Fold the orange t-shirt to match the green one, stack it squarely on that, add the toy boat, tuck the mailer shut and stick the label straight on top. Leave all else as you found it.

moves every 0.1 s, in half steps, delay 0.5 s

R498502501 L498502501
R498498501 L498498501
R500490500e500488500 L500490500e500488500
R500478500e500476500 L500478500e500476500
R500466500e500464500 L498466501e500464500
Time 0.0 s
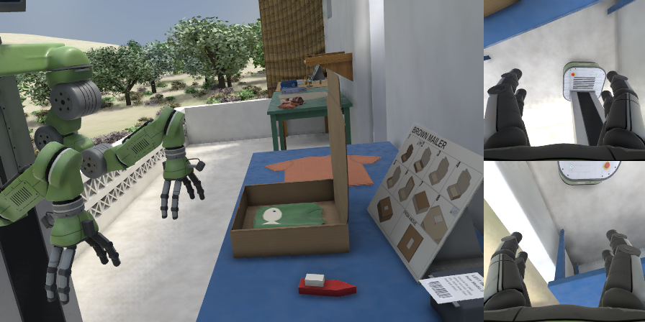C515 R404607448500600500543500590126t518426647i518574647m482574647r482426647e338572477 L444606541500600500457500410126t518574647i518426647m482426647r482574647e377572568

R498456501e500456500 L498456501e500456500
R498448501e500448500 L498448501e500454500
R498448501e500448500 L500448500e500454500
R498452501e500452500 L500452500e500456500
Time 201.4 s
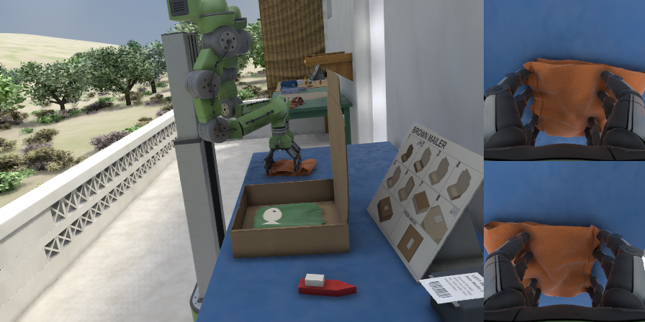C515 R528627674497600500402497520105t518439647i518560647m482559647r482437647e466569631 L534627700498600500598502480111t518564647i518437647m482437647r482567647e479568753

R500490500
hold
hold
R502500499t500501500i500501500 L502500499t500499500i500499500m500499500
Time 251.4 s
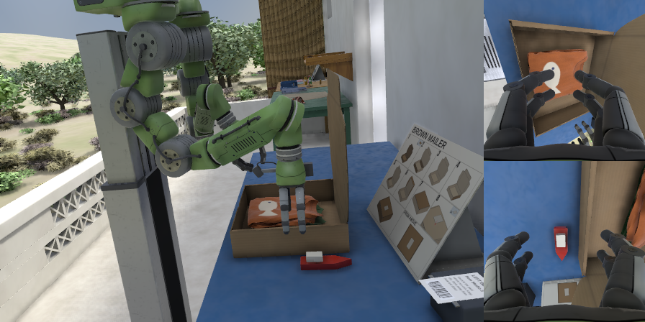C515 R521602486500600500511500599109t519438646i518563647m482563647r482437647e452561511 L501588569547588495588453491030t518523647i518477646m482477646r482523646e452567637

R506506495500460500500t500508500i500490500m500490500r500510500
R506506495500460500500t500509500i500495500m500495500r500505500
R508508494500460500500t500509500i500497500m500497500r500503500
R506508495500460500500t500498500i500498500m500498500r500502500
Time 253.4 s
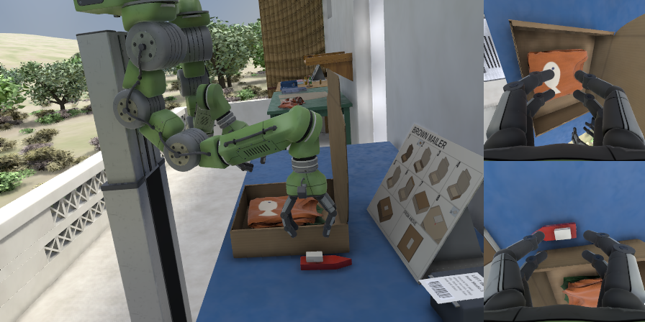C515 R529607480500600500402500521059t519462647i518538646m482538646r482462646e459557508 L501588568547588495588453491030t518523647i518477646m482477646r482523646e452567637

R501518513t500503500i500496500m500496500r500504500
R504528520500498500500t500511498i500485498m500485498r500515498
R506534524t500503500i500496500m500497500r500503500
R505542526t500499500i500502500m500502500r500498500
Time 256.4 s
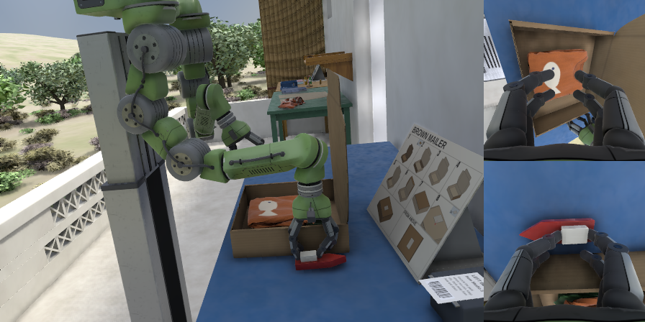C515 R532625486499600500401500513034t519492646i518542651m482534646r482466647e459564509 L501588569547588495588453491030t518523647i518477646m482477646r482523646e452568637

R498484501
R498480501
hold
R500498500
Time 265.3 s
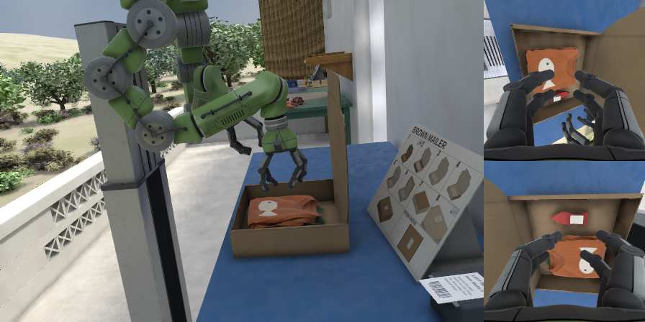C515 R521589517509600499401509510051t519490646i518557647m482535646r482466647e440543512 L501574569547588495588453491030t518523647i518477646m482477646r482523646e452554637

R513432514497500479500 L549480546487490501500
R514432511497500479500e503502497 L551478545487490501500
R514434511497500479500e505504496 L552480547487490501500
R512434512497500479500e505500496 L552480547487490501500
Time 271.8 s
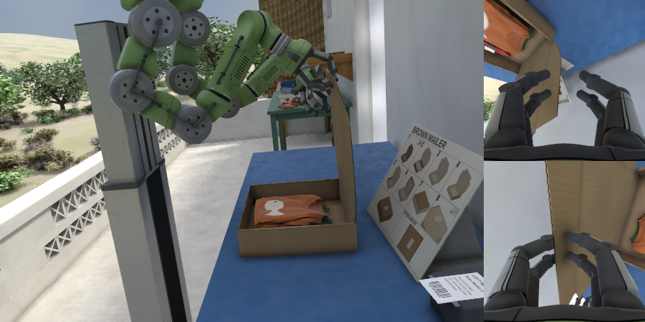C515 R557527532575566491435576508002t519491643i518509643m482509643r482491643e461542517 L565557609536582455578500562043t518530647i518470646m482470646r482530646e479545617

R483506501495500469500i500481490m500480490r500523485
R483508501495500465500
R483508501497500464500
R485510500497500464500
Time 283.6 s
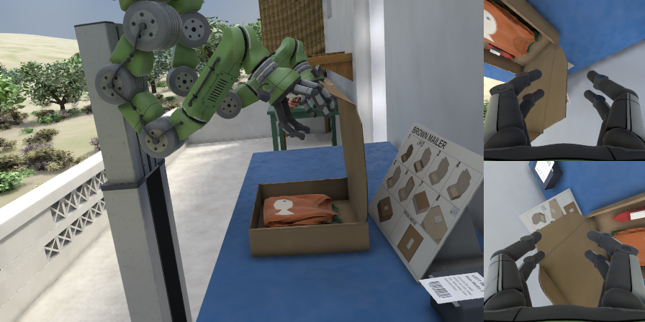C515 R539546489561578485437559551069t518457647i518543646m482543646r482457647e444548514 L567557608536582456578500563070t518543647i518457646m482458646r482543647e480545617

hold
R506512495502500510500 L504504498
R513520490504500520500 L506504495
R518522487507500525500 L510504493501498502500
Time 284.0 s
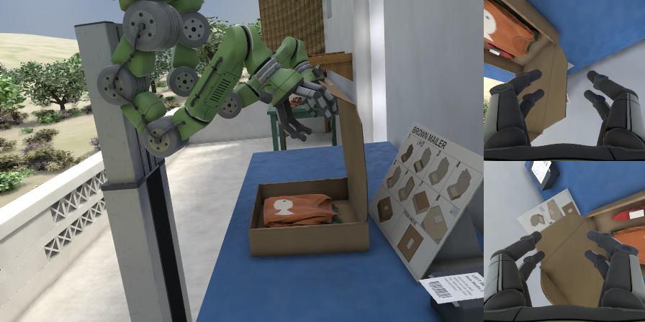C515 R539546489560578485437558551069t518457647i518543646m482543646r482457647e446548513 L566557608536582456578500563070t518543647i518457646m482458646r482543647e481545617

R518522487507500525500 L510506493
R516522486504500524500 L509504491
R513520485506500524500 L508504492502498499500
R513516479512504517500 L506504495
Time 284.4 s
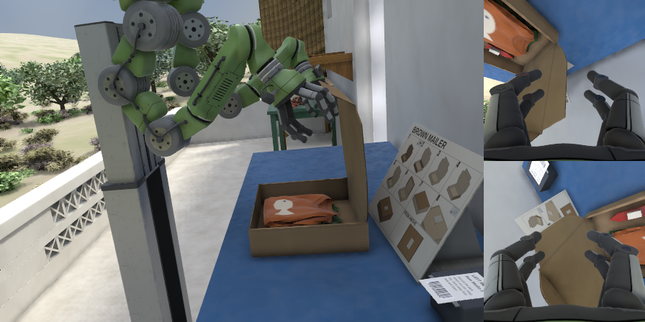C515 R539547489558580486435556552069t518457647i518543646m482543646r482457647e447547513 L567558607536582456578500563070t518543647i518457646m482458646r482543647e481545617

R514512472517506508500 L506504495
R512512468519508503500 L506504495501498502500
R513512466519508503500 L506502495
R514510468519508503500 L506502495
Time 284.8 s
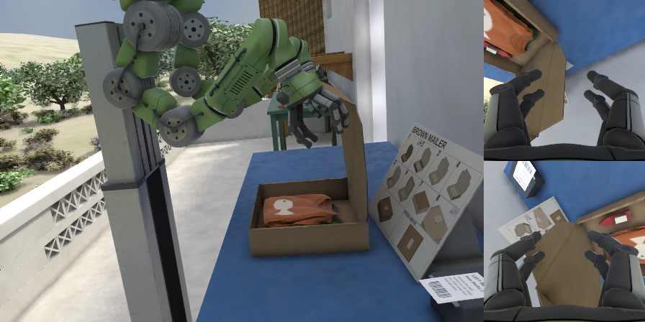C515 R543552485540591490425539554069t518457647i518543646m482543646r482457647e458542510 L570558606535583457577500563070t518543647i518457646m482458646r482543647e483545616

R512510468519508503500 L506504495
R512512468519508503500 L506504493
R513512470519508503500 L506504493502498499500
R518510486517510499500 L505504496
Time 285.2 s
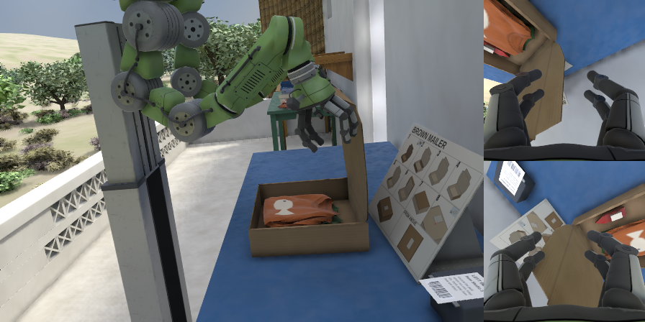C515 R546555480534594500426527562069t518457647i518543646m482543646r482457647e465538506 L571559605535584458576500565070t518543647i518457646m482458646r482543647e484545616

R522510501517510495500 L505502496501498502500
R526508510517510495500 L505502496
R526508510517510495500 L506502495
R526510510515510494500 L506504495
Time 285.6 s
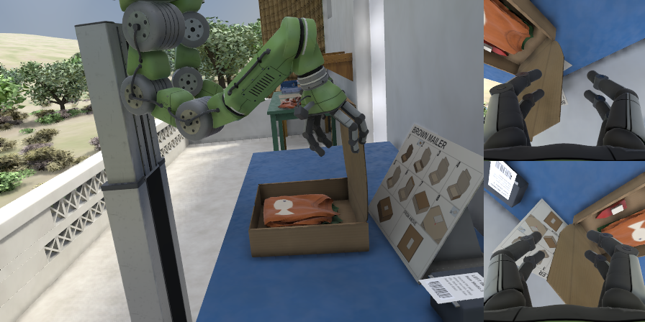C515 R549557473532594512429516569069t518457647i518543646m482543646r482457647e471537500 L573559603535584458576500565070t518543647i518457646m482458646r482543647e485545616

R526510510515510494500 L506504495502500499500
R526508510516510493500 L505502496502498499500
R524508509516510493500 L505502496
R514506507
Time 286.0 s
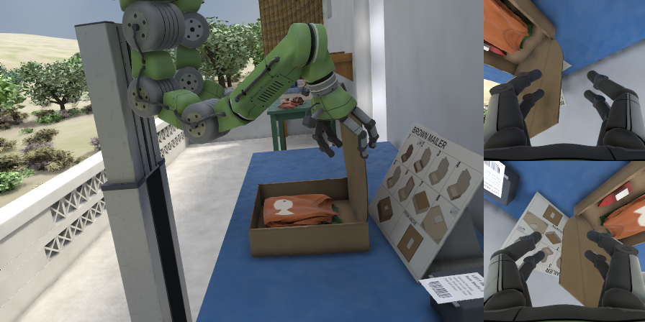C515 R555558474535591522434508575069t518457647i518543646m482543646r482457647e475538496 L574560602535584459575500566070t518543647i518457646m482458646r482543647e486545615

R503502503504502498500
hold
hold
hold
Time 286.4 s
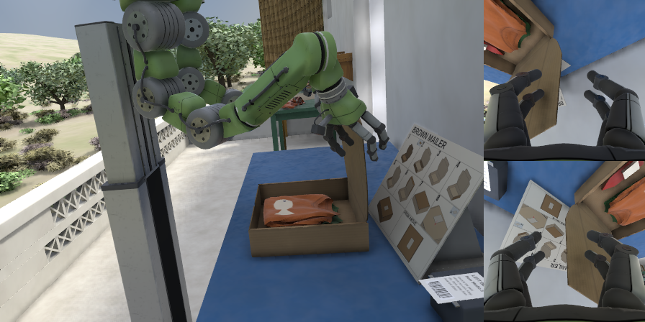C515 R561560476541586529440501580069t518457647i518543646m482543646r482457647e477541494 L576560601536585460575500566070t518543647i518457646m482458646r482543647e488545615

R500502511t500503500i500497500m500497500r500503500 L495502489t500497500i500503500m500503500r500497500
R503502521500498500500t500504500i500495500m500495500r500505500 L492502477500498500500i500505500m500505500r500495500
R503502531t500513498i500481497m500481497r500519497 L492502468t500487499i500519498m500519498r500482498
R501500537t500502500i500497500m500497500r500503500 L493500464t500497500i500503500m500502500r500497500
R501500537t500499500r500498500 L495500463
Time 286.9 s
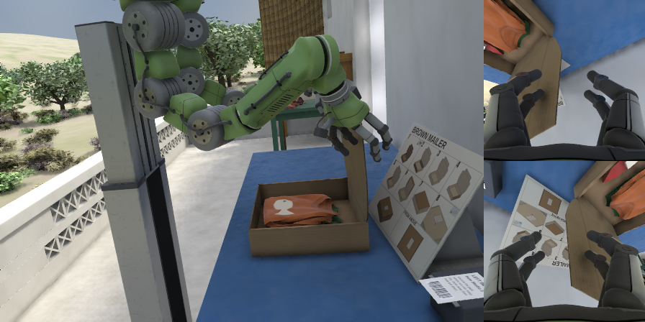C515 R562560476543585531442499581069t518457647i518543646m482543646r482457647e478542494 L577560601536585460575500566070t518543647i518457646m482458646r482543647e488545615

R500500535 L496500467m500493501
R500502530 L496502471
R500500524 L494502476
R501500517 L495502483
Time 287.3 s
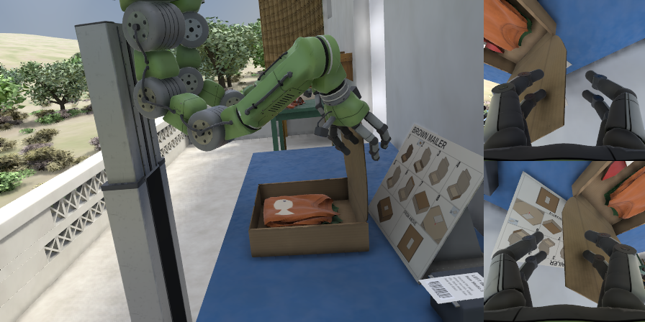C515 R563561480542585531441499581057t518463646i518536646m482536646r482464646e478543495 L576560597536585461574500567058t518538647i518463646m482464646r482537646e487546614

R499502512 L498500490
R498502505 L498500496
hold
R498500501 L497502499
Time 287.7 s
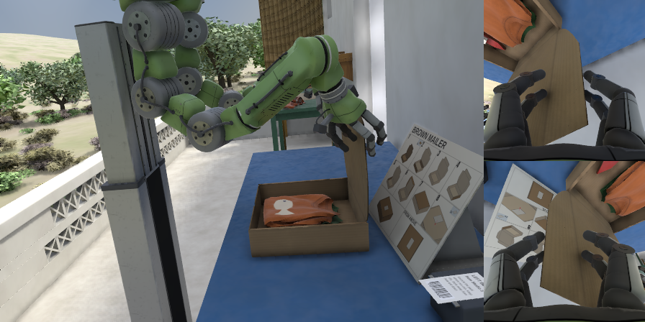C515 R564561488542585531441500581059t518462646i518537646m482537646r482463646e477544498 L575560590536585461574500567059t518537647i518463646m482463647r482537647e486546611

hold
hold
hold
R499502498t500505500i500495500m500495500r500505500 L499502503t500494500i500505500m500506500r500494500
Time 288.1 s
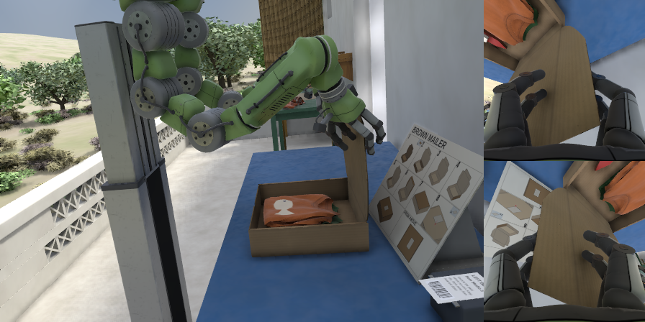C515 R564561490542585531441499581059t518462646i518537646m482537646r482462646e477545499 L575560587536585461574500567059t518538647i518462646m482462647r482537647e486546611

R498502496t500511500i500489500m500489500r500511500 L500502504t500489500i500511500m500511500r500489500
R498500495t500512500i500488500m500488500r500512500 L498500505t500488500i500512500m500512500r500488500
R498500495t500503499i500495499m500495499r500505499 L498500505t500497499i500506499m500507499r500494499
R497500497t500509497i500484495m500483495r500516495 L498500505t500489496i500518494m500521493r500482494
R496500495t500519493i500472488m500469487r500528488 L496502506t500480492i500530488m500533486r500470487
R493500494t500524491i500468486m500466485r500532486 L495502509t500479492i500529488m500533486r500471487
R493500494t500520492i500478490m500474489r500522490 L494500507t500478492i500521491m500527489r500479491
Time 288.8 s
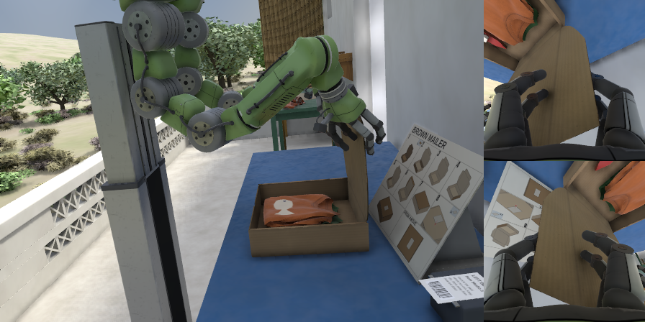C515 R564561490542585531441499581051t518466646i518533646m482533646r482466646e477544499 L575560587536585461574500567050t518533647i518466646m482466647r482533647e486546611

R493500494t500515496i500493500m500480494r500507500 L492500508t500487497i500503501m500517495r500497501
R492500492t500507499i500504505m500488498r500498504 L492500508t500495500i500493506m500511498r500505505
R493500494t500503501i500508506m500493500r500493505 Lt500499501i500490506m500506500r500508505
Rt500500501i500510505m500497500r500491504 Lt500502501i500487506m500502500r500510504
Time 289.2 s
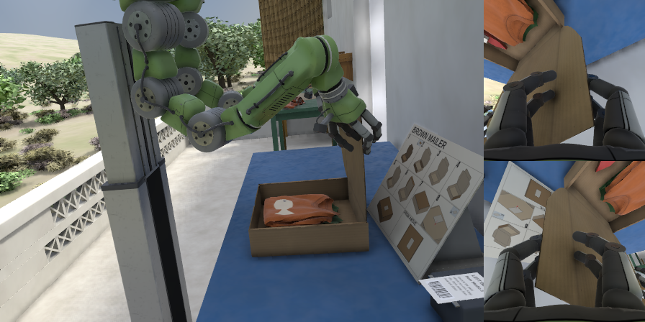C515 R564561489542585532441499581022t518477644i518515642m482519643r482485642e477544499 L575561588536585460575500567020t518522644i518486641m482481643r482513641e486546611

Rt500499500i500512505m500499500r500489504 Lt501502500i500489504m500501500r500510503
Rt501499499i500510503m500501500r500491503 Lt501501500i500491503m500499500r500509503
Rt501499500i500509503m500502501r500492503 Lt501501500i500493502m500498501r500507503
R496502500500508500500t501499500i500506502m500502501r500494502 L496502502501492502500i500495501m500498501r500505502
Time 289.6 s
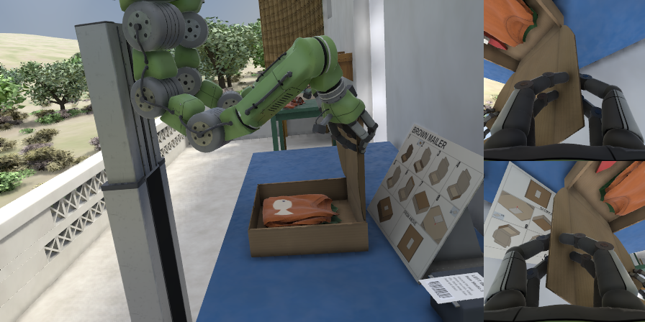C515 R563561488542585532440499580000t518484644i518501638m482516644r482497639e476544499 L574561589536584460575500566001t518515644i518498638m482484644r482503639e485546611

R493502503500518500500t500499500i500505501m500502501r500495501 L493502499501482502500t500501500i500496501m500498501r500504501
R490504507498526501500 L489504496500474500500
R488502508498530501500m500502501 L487502495500472500500i500497501m500499500r500503500
R488502508500530500500t500501500i500502501r500498501 L488502497500470500500t500499500
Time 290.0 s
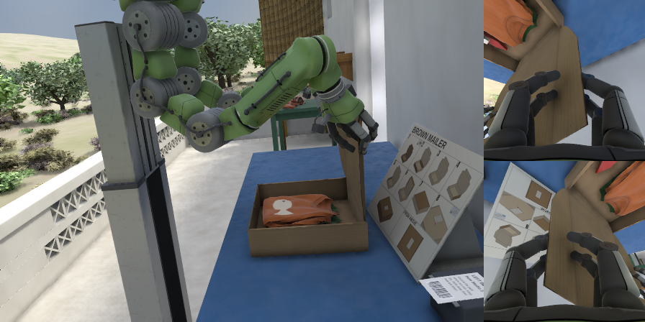C515 R563560488542585532441500580017t518480646i518513644m482518645r482486644e476544499 L574560589536584460575500566019t518520646i518485644m482481645r482515644e485546612

R490504507502528499500 L491502495500470500500
R492504506500528500500 L491502495500470500500
R492504508500530500500i500501500r500499500 L490504493500470500500
R492504508500530500500 L490504493500470500500i500499500m500500501
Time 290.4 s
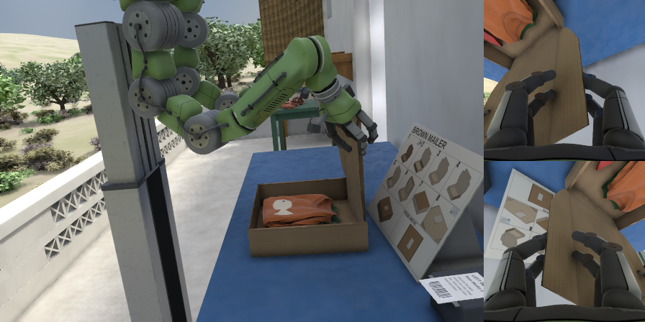C515 R562560488546585527450500586027t518477646i518520646m482520646r482480646e474546500 L573560589540585464567500574027t518523646i518479646m482478646r482520646e482547611

R492504508501530502500 L490504493500470500500
R492504508500530500500 L492504492499470498500
R492504508500530496500 L492504492498472496500t501498499r500501500
R491502510501526493500 L490502493498474495500
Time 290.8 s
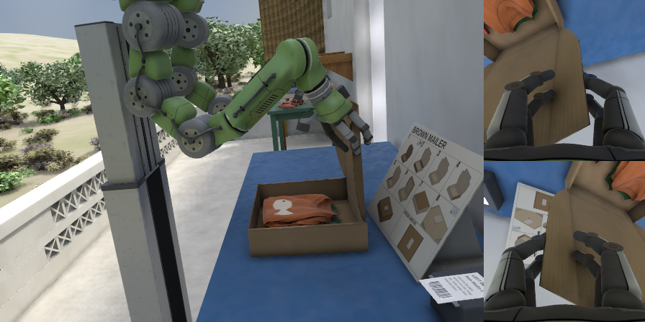C515 R560561489550585517468500595031t518475647i518522646m482522647r482478647e469549504 L571560589546585474550500586031t518524647i518478646m482477646r482522646e477548609

R491502510501522493500 L490502491497478493500
R491502510500518491500t501502499 L489502490498482490500t500498500
R490502513500514489500 L489502490498484490500
R492502512500510491500 L491502491499490492500
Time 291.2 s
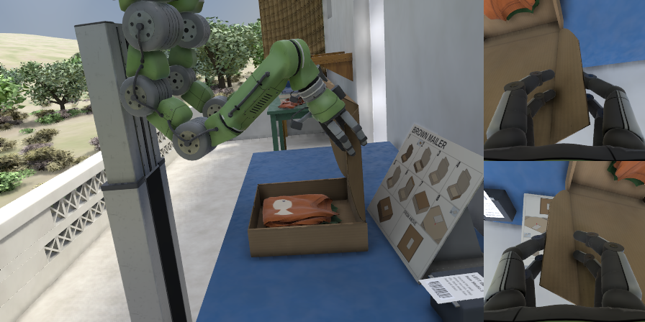C515 R559561490553585505489500599031t518475647i518522646m482522647r482477646e465551507 L569560588551584484531500595032t518524647i518477646m482478646r482522646e473549608

Rm500501500 L495502494
hold
hold
R499502507500504496500 L497502493498494496500t500498499i500498500m500497500r500502501
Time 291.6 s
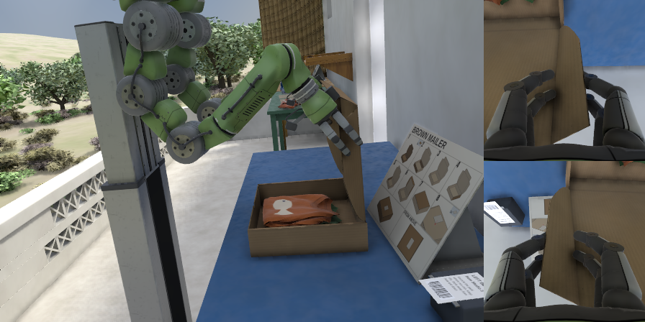C515 R558561491557582497504500600032t518475647i518522646m482522647r482477646e460553510 L568561587556582490517500599032t518525647i518477646m482478646r482523646e469551608

R495502513499510492500 L492502488499490492500
R492502517500512489500 L489504485500488489500m500498500
R492502517500514489500t500503500i500503500m500503500r500498500 L489504485500486489500t501495499r500501500
R495502518500514489500t500504500 L491502484500486489500
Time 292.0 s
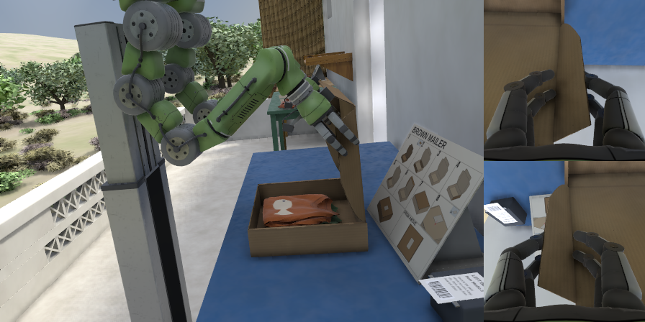C515 R557560493561579494510500599034t518473647i518522646m482522647r482477646e457554511 L567560586561579493511500599034t518527647i518477646m482478647r482523646e466552609

R497502519498514490500r500498500 L495502483500486489500t501494499
R497504519499512492500t500506499 L495504483499486492500t500494499
R500504520499512494500t500506499 L494504481499488494500t500493498
R502504519499514494500t500507498 L496504480499488494500
